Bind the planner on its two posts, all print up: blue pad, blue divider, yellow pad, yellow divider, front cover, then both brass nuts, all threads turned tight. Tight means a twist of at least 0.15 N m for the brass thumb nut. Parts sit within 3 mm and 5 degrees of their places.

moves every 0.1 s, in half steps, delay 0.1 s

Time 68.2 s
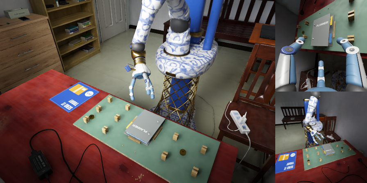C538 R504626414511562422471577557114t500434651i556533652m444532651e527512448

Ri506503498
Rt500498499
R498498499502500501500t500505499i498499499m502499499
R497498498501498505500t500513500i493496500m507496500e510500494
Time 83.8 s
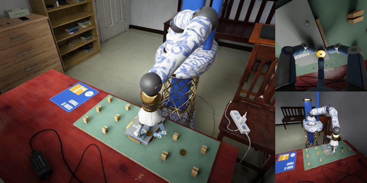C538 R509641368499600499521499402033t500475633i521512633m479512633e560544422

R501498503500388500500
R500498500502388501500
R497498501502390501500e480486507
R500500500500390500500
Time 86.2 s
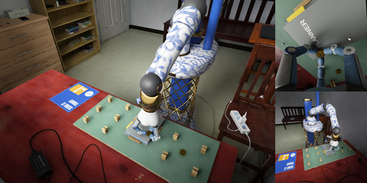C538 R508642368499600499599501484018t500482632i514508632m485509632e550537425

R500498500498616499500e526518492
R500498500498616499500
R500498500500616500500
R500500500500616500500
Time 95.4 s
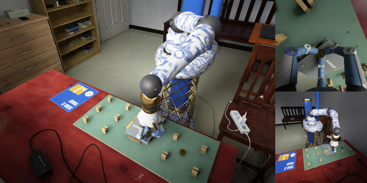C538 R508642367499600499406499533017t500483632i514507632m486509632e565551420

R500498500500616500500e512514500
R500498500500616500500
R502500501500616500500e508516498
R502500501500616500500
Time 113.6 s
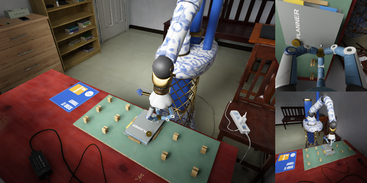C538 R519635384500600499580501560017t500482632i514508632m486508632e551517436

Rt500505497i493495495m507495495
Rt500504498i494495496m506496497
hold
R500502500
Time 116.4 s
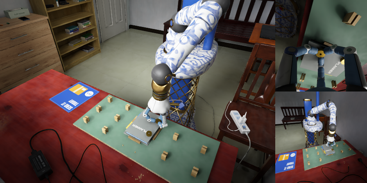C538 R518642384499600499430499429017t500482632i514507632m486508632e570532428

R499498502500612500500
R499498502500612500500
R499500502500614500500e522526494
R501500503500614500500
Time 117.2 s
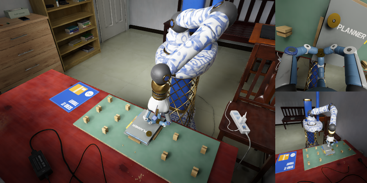C538 R518642385499600500436500577017t500482632i514507631m486508632e579542426

R501498503500610500500e515522497
R502498501500612500500
R500500500500612500500
R500500500500612500500e515530497
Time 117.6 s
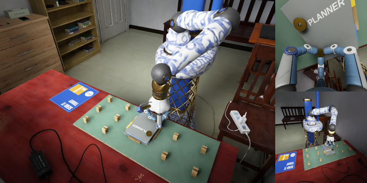C538 R519642385499600499513501599017t500482632i514507631m486508632e582547425

R500500500500600500500
R500500500500580500500e508522498
R499498502501548498500
hold
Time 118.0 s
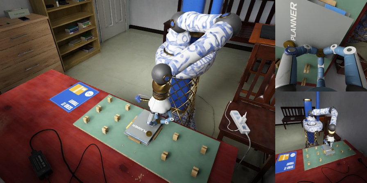C538 R519642385499600499576501565017t500482632i514507631m485508632e585551425

R500498500500502500500
hold
Rt500505497i493496496m506496496
Rt500502499i498499499m502498499
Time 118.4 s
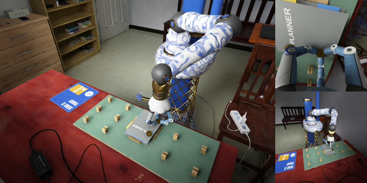C538 R519642385499600499581501559017t500482632i514507631m485508632e585552425

R499496502500498500500t500499500i501500500m499500500
R499496502500486500500t500499500i501501500m499501500
R499498502500468500500t500498500i502501500m499501500
R497498501500434500500t500498499i502501499m499501499e496492500
R497498501500402500500t500495500i505503500m496503500
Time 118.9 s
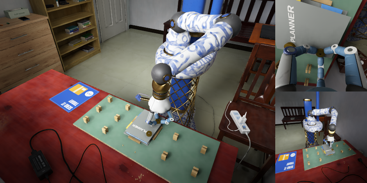C538 R519641385499600500573501568021t500480632i515508632m483509633e585551425

R500500500500388500500t500496500e490482501
R500500500500384500500i504503501e492484502
R498498499500384500500m498501500
R498498499500384500500m499501500e486480501
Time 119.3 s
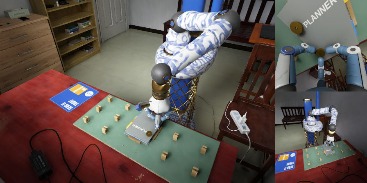C538 R519641385499600500505500600031t500476632i520511632m480511633e583548425

R498498499500384500500e490484501
R499500502500384500500
R500500500500386500500
R498498499500384500500e485480503
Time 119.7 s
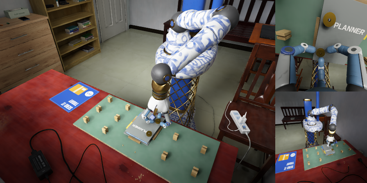C538 R518641385499600500428499569033t500475632i521512632m479512633e580544426

R499498497500386500500
R500500500500384500500
R500498500500386500500e481476505
R500498500500386500500
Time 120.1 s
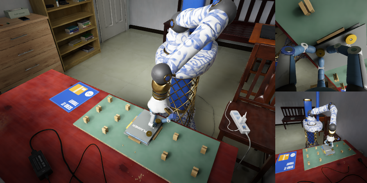C538 R518641384498600500400498491033t500475632i521512632m479512633e577538427

R501498498500384500500e479478504
R501498498501384498500
R503500499501384498500
R501500498500386500500e474476508
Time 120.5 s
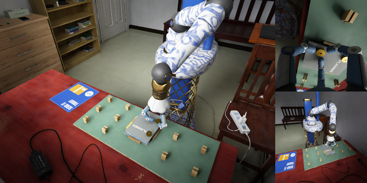C538 R518641384499600499441499419033t500475632i521512632m479512633e572533428

R502498501500386500500
R501498503500386500500e474478508
R500498500500384500500
R502500501500386500500
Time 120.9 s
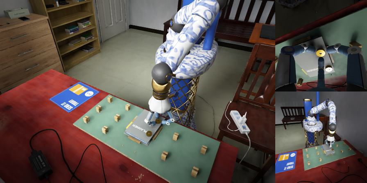C538 R518641384499600499522499402033t500475632i521512632m479512633e566528429

R502498501500386500500e466480510
R501498503500384500500
R501500503500384500500
R499498502500384500500e467486509
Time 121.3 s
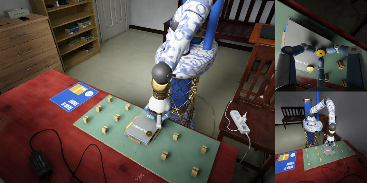C538 R519641384499600499588500452033t500475632i521512632m479512633e559524432

R499498502500386500500
R500498500500388500500
R499500502500400500500
R499500502500416500500e457490514
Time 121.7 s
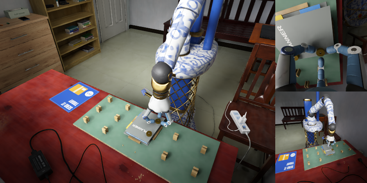C538 R519641385499600499594501533033t500475632i521512632m479512633e551520434

R500498500500450500500
hold
hold
hold
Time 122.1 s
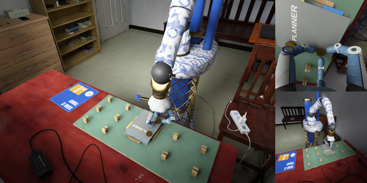C538 R519641385499600499574501568033t500475632i521512632m479512633e545519436

R499502502t500503500i498499500m502499500e490500501
R500506500t500505500i496498500m504498500e487500502
Rt500505500e488500500
R500504500500504500500t500504500i496498500m504497500
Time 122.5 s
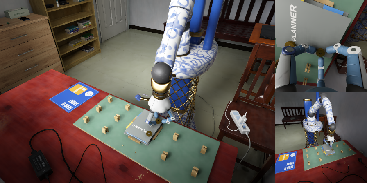C538 R519641385500600499574501567029t500478632i520511632m480511633e544519436

R500502500500528500500t500503500i496498500m504497500
R500500500500556500500t500503500i496498500m504497500
R500500500500584500500t500498500i496497500m500500499
R500500500500602500500t500499500i500499500m501499499
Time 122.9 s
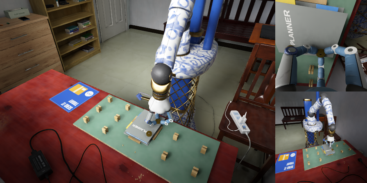C538 R519642385500600499586501550020t500482633i515509632m484509633e545520435

R501500498500610500500t500503498i496498497m506496496
R501500498500612500500t500507496i492496494m510494494e541512489
R498500499500614500500t500509495i489494492m512492492
R498498499500612500500
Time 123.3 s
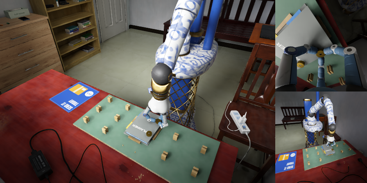C538 R519642384500600499597500474018t500482632i514508632m485509632e551521433

R498498499500612500500
R498500499500612500500e539518488
R498500499500612500500
R497498501500614500500
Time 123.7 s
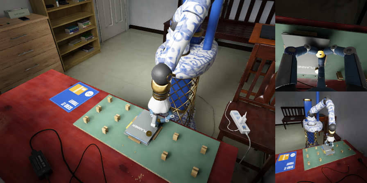C538 R519642384499600499546499411017t500482632i514508632m486509632e559525431

R499498502500614500500e535520492
R499500502500614500500
R499500502500612500500
R497500501500612500500e530524492
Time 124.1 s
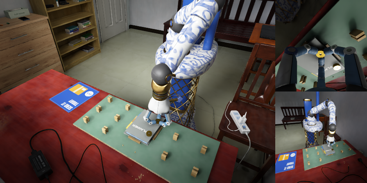C538 R518642384499600499465499406017t500482632i514508632m486509632e566529429

R499500502500612500500
R499500502500612500500
R498498503500612500500e529524494
R499498502500612500500
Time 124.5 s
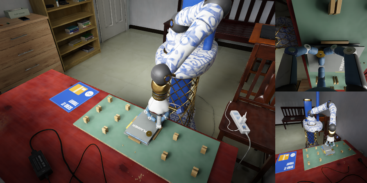C538 R518642384499600499407499463017t500482632i514508632m486509632e572534427

R501500503502612501500
R501500503502612501500
R501500503500612500500e523524497
R501500503500614500500
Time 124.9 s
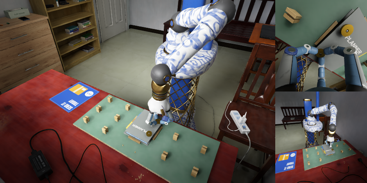C538 R518642384499600500410499544017t500482632i514508632m486509632e576539426

R501500503500614500500
R502500501500612500500e520524498
R502500501500614500500
R502500501502612501500i491494494
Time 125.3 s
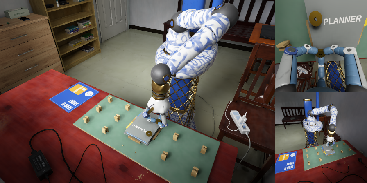C538 R518642385499600499473501596017t500482632i514508632m486509632e580544426

R502500501500612500500e513522498
R500500500500610500500e520534498
R500500500500600500500
R500500500500582500500e508518498
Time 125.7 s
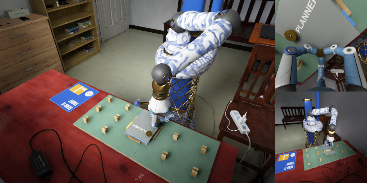C538 R519642385499600499552501586017t500482632i514508632m486509632e584549425

R500500500500546500500
R500500500501516498500
Rt500507496i493495495m509494493
R500498500500500500500t500505497i495496497m507495495
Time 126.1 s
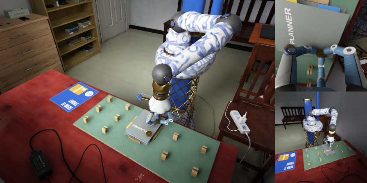C538 R519642385499600499580501560017t500482632i514508632m486509632e585551425

hold
hold
Rt500504497i496497497m505496496
R500496500500498500500t500501499i498499499m502499499
R500496500500486500500t500499500i500501500m499500500
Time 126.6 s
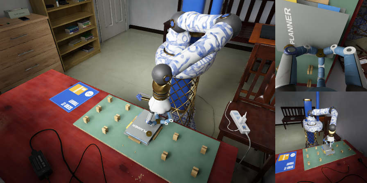C538 R519642385499600500580501560018t500482632i514507632m486509632e585551425

R499498502500468500500t500499500i501501500m499501500
R499498502500434500500t500498500i502501500m499501500e496494500
R497498501500402500500t500498500i502501500m499501500
R497500501500386500500t500494500i506503500m495503500
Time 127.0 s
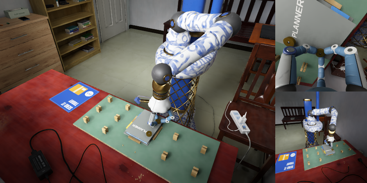C538 R519641385499600500554501584022t500479632i515509632m485510633e585550425

R498500499500384500500t500495500e490484501
R500498500500384500500t500498500m496502500
R500498500500384500500
R497498501500384500500e487480502
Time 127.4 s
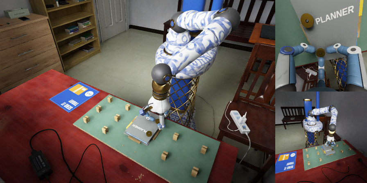C538 R519642385499600500483500599032t500474632i520512632m480512633e582546426

R498500499500384500500m499500500
R501500498500384500500
R500498500500386500500e486480504
R498498499500386500500
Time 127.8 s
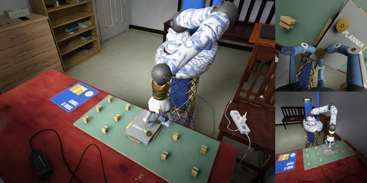C538 R518641385499600499409499543032t500475632i521512632m479513633e579541426

R501500498500382500500
R500500500500384500500e479476504
R500498500500384500500
R501498498500386500500
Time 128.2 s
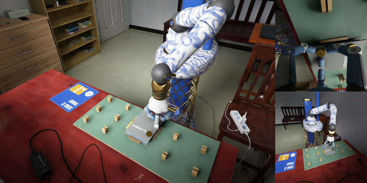C538 R518641384499600499409499459033t500475632i521512632m479513633e575536427

R501498498500386500500e477478508
R500498500500386500500
R500500500500386500500
R500498500500384500500e473478507
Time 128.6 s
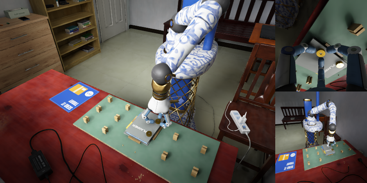C538 R518641384499600499471499404033t500475632i521512632m479513633e569531428

R502498501500384500500
R503500502500386500500
R500500500500386500500e470480508
R499500502500386500500
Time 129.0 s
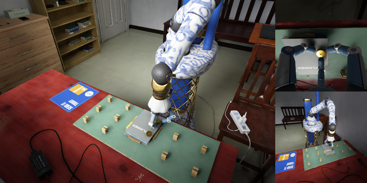C538 R519641384499600499553499415033t500475632i521512632m479513633e562526430

R502498501500384500500
R501498503500384500500e468484511
R499498502499384502500
R502500501500384500500
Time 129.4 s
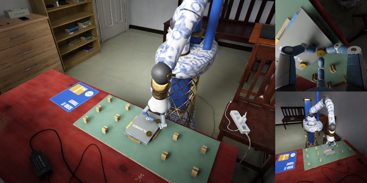C538 R519641385500600499599500484033t500475632i521512632m479513633e555522432

R499498502500386500500
R499500502500400500500
R499500502500418500500e460492514
R500498500500452500500
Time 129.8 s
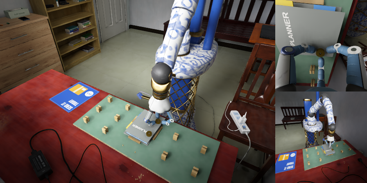C538 R519641385500600499581501558033t500475632i521512632m479513633e547520435

R500498500500484500500
hold
R500500500500500500500
Rt500503500i498499500m503498500
R498502499t500505500i496498500m504497500e490498501
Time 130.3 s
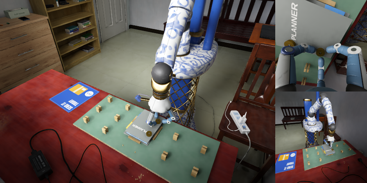C538 R519641385500600499572501569033t500475632i521512632m479513633e544519436

Rm504497500e487500502
R500502500t500504500i496498500m505497499
R500502500500506500500i496498500m505497499
R500502500500528500500t500503500i496498500m504498500
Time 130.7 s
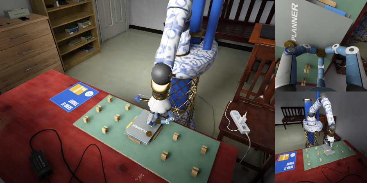C538 R519642385500600499572501569023t500480632i517510632m483510633e542519436

R500502500500556500500t500498500i496498500m499500500
R500500500500584500500t500500499i498499499m502498499
R500500500500602500500t500504497i495497496m507496495
R501500498500612500500t500508496i491494493m511493493
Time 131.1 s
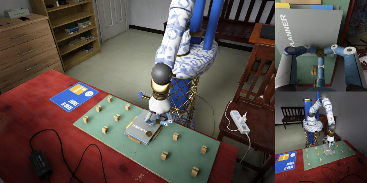C538 R519642385500600499592501538020t500480632i514508633m484509633e545520435

R500500500500614500500t500508496i489494492m512493492
R498500499500614500500m511493493
R498500499500614500500e539514488
R498500499500614500500
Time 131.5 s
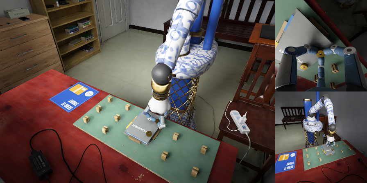C538 R519642384499600499590500457017t500482631i514508632m486509632e552522433

R498500499500612500500
R498500499500612500500e537518489
R498500499500612500500
R499500502500612500500
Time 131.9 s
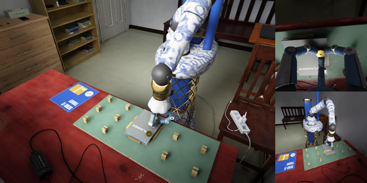C538 R518642384499600499528499404017t500482632i514508632m486509632e560525431

R499500502500612500500e535520492
R499500502500612500500
R497500501500614500500e533524491
R497500501498612499500
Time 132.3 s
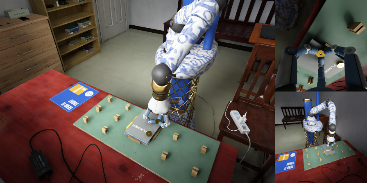C538 R518642384499600499448499415017t500482632i514508632m486509632e567529429

R499500502500612500500
R499500502500612500500e529526494
R499500502500614500500
R499500502500612500500
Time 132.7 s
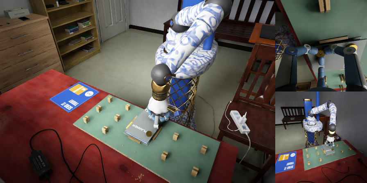C538 R518642384499600499402499482017t500482632i514508632m486509632e573535427

R499500502500614500500e524526495
R501500503500614500500
R502500501500612500500
R502500501500612500500e520522498
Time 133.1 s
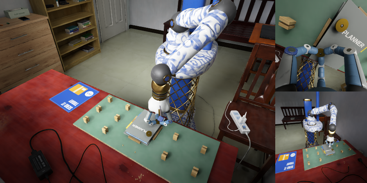C538 R518642385499600499421500561017t500482632i514508632m486509632e577540426

R502500501500614500500i490495493
R500500500500614500500
R500500500500614500500e517524498
R502500501500612500500
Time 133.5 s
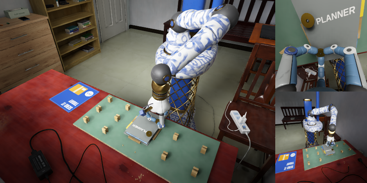C538 R519642385499600499481500598017t500482632i514508632m486509632e580544426

R502500501500612500500e520530498
R500500500500600500500
R500500500500580500500e513524498
R500500500500548500500
